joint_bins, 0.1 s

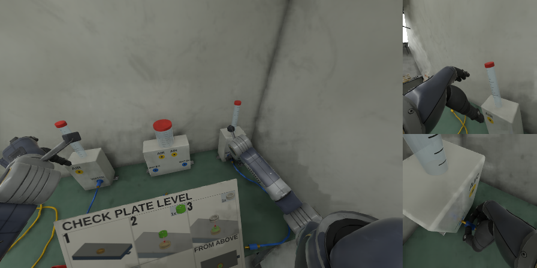R joints 52 45 -62 92 16 -94 109, 558 -325 32, 40 31 -86, 10 -95 -30, 2, tips 19 34 107, 18 57 109, 7 45 63, -10 43 56, -22 42 50. L joints 55 61 -64 117 -3 -91 78, 562 329 279, 67 14 -73, -47 -67 -57, 96, tips 15 12 123, 21 -106 124, 4 -106 125, -13 -107 122, -28 -104 102. Torso joints 520. Base. Camera 116 -26 595, 76 -24 -61, -30 -95 0

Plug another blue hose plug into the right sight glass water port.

127 129 128 127 128 128 128 1 128 128 128 128 128 127 128 128 128 128 128 128 128 128 128 128 128 128 128 128 128 128 255 128 128 128 128 128 128 128 128 128 128 128 128 128 128 128 128 128 128 128
